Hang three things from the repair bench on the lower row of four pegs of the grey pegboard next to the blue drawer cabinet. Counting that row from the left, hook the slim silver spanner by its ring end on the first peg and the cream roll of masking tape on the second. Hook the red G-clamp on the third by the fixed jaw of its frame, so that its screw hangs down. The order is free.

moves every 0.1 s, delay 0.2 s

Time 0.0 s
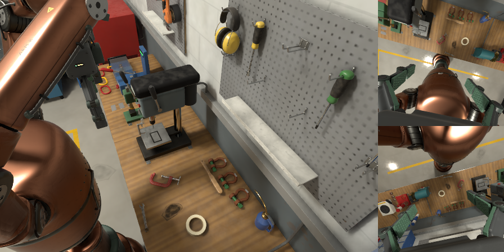C546 R438600364500600500458500591138e414577291 L417610424500600500542500409138e344577461

hold
R501503501500501501500
R504509502501501503500e514507498
R510521504502503506500e529515494
R518534507503505510500e538521491
R525548510505507513500e539524489
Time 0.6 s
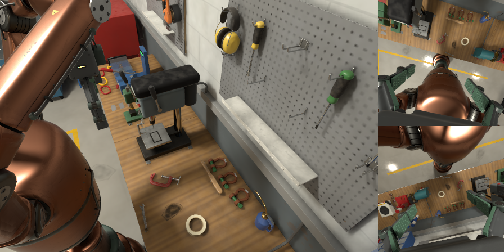C546 R439603365497600501460498592138e418579291 L416610424500600500542500409138e344577461

R528559511506509517500e537527486
R527565512508510519500e536530483
R525568512509511520500e534532481
R524569511510513520500e532534479
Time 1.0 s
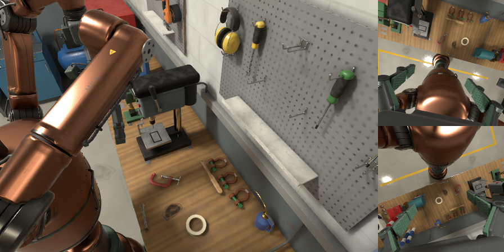C546 R448622368479597508471486595138e431588286 L417610424500600500542500409138e344577461

R522570510510514520500e534541477
R521571510511515520500e534547474
R519571510512517520500e529548472
R519571509513519519500e522546470
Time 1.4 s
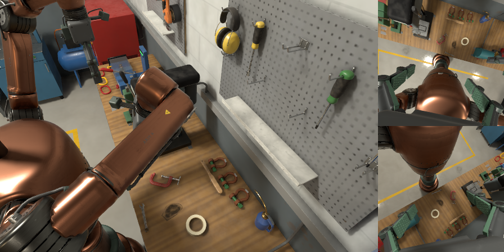C546 R457650373457586527495468595138e443602279 L417610424500600500542500409138e344577461

R517571509513522519500e516544470
R517572508513524518500e514549468
R518572508512527517500e510550468
R520572507510530516500e505547468
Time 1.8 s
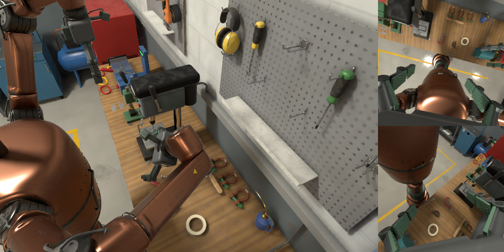C546 R462673376449571548523458588138e451618269 L417610424500600500542500409138e344577461

R522571507508532515500e501541472
R524571505506534514500e500541474
R525571504503536513500e499539477
R527571502499537512500
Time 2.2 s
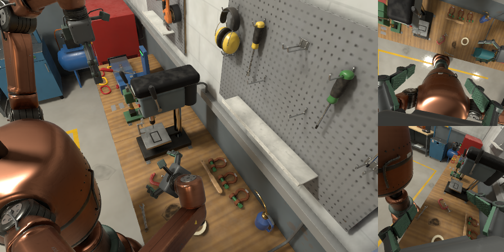C546 R471701378461554574565459564138e452633260 L417610424500600500542500409138e344577461

R527571501496537512500
R528572499492536512500
R527573498489535512500
R525573498486534511500
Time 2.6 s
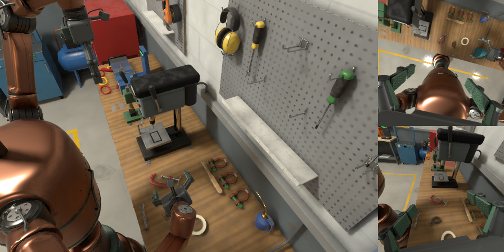C546 R481726379487555583591474531138e453645255 L417610423500600500542500409138e344577461

R523574499483533511500
R522574500481532512500
R522574501479531512500e530516541
R522574502477530511500
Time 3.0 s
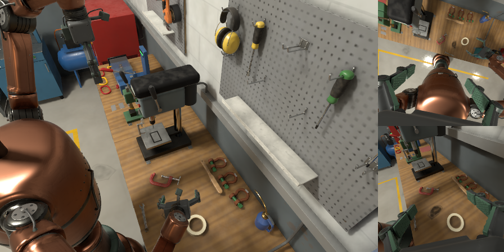C546 R488749378506568573599490501138e460654261 L417610423500600500542500409138e344577461

R521574503475529511500
R522571505474528511500
R523569506474527510500e530506594
R523564506475526510500e522513590
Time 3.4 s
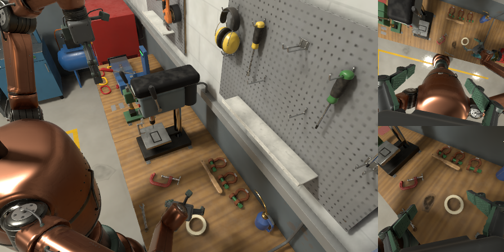C546 R495775379516586548594501467138e472659282 L417610423500600500542500409138e344577461

R521560504477524510500e514525578
R516552500480521511500e507535562
R510548496482519511500e502537551
R505540493486516510500e499533540
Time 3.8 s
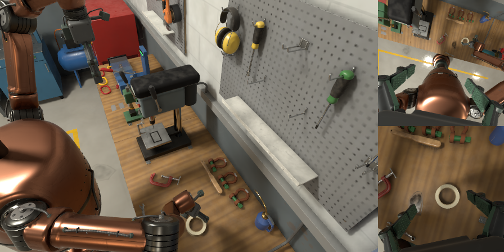C546 R504799380511598516579501439138e478666310 L417610424500600500542500409138e344577461

R502533493489513509500
R501523494492509507500
R499516496494506505500 L499500500
R499509497
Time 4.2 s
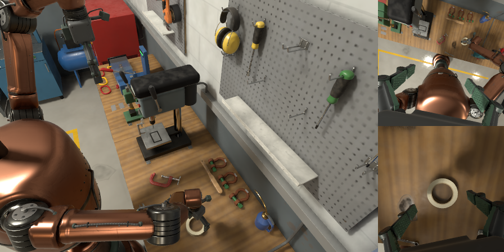C546 R504810378502600503569501428138e477677321 L417610424500600500542500409138e344577461

hold
R500501500
hold
hold
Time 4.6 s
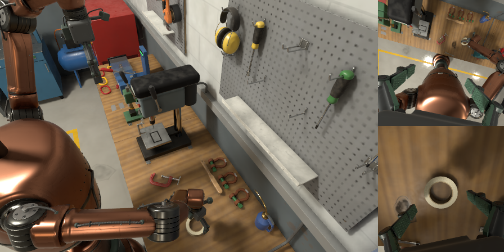C546 R504812377500600500567500426138e477680323 L417610424500600500542500409138e344577461

R500501501
R501505501
R502511501
R503521501
R504528501
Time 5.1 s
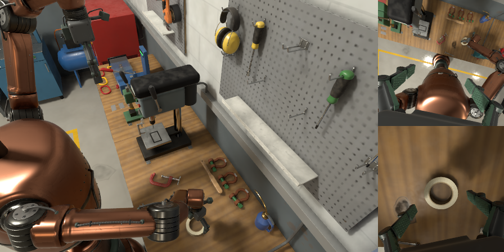C546 R504814377500600500567500426138e477682324 L417610424500600500542500409138e344577461

R502530501
R501526501500500499460e494522510
R500517500500500499460e496513508
R500509499500500499460
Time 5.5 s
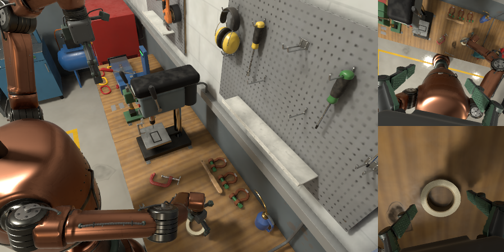C546 R505824378499600500567500426138e474691327 L417610424500600500542500409138e344577461

R500503500500500500462
hold
hold
hold
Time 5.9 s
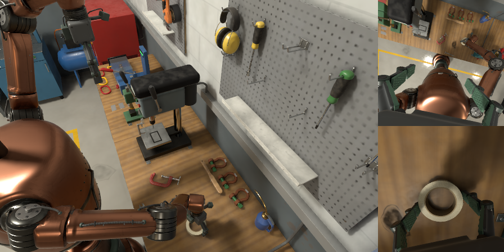C546 R505826378500600500567500426109e474693328 L417610424500600500542500409138e344577461

R500494499
R500487499
R501472500501501499500
R501459502
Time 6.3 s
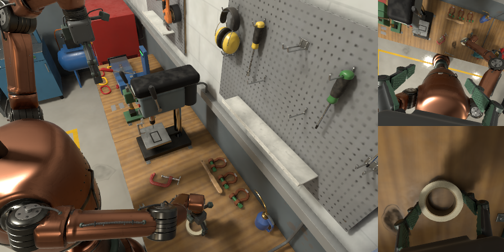C546 R506825377500600500567500426108e474691327 L417610424500600500542500409138e344577461

R503447505502501497500e509453486
R504440510504501495500e508449487
R507437516507502493500e505447482
R509437520509502491500e503453479
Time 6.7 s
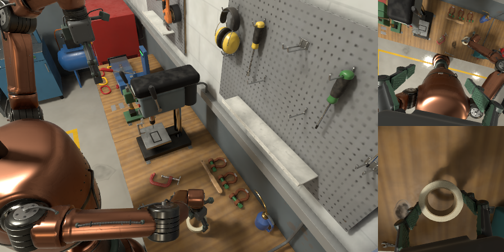C546 R507805380505600503566499425108e477676322 L417610424500600500542500409138e344577461

R511438523511503489500e501459478 Le500500500
R512439524511503487500
R512439524512503487500
R512438525512503487500
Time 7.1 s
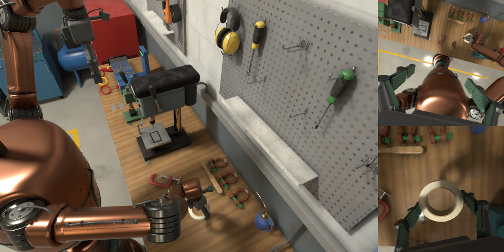C546 R510786387518598513564499423108e478661315 L417610424500600500542500409138e344577461

R513438525511503487500
R512439525511503487500
R513438525511503486500
R513438524511503486500
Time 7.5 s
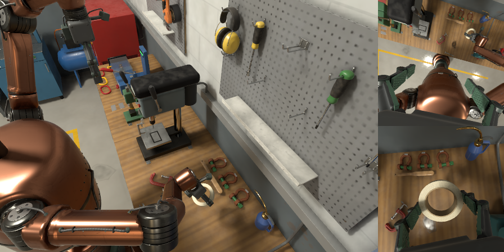C546 R515764395534591525560500420108e477653307 L417610424500600500542500409138e344577461

R513438524511504486500
R512438524510503486500
R513437524510503485500
R512438525510503485500
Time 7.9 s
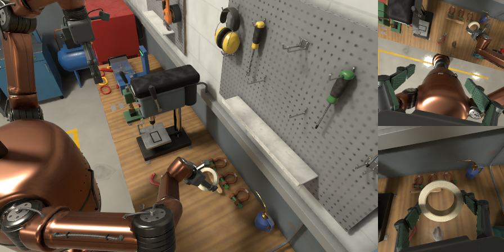C546 R520742404550580534557500418108e475649302 L417610424500600500542500409138e344577461

R512438525510504485500
R512438524510504485500
R512437524510503485500e498488508
R512437524510503485500
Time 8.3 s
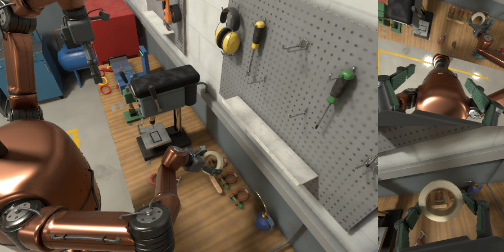C546 R525717413566563541553500415108e475646303 L417610424500600500542500409138e344577461

R512437524509503485500
R512437524509503485500
R513437524509503484500
R513437524509503484500
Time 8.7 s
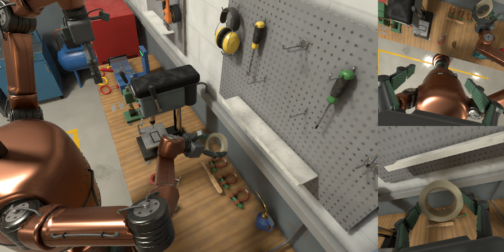C546 R529698421576547544550500413108e474642307 L417610424500600500542500409138e344577461

R512438524509504484500
R511438524508504484500
R511437524508503484500e497490524
R512436523508503484500e497491524
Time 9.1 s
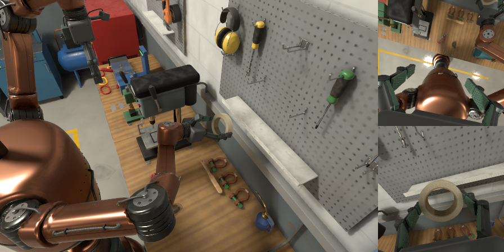C546 R533676429585527544546500411108e474639313 L417610424500600500542500409138e344577461

R512437522508503485500e496490524
R513438521507503487500e495489523
R513443517505502490500
R513449513503501493500
